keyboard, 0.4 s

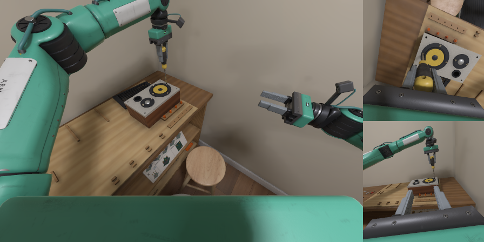R 280 271 318, -87 0 50, 50 0 87, 48. L -89 262 619, 0 100 1, -46 0 -89, 33. Base. Head 0 50. Camera 538, 0 77 63, 100 0 0

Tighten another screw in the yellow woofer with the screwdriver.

L> a1 w2 e48 x33
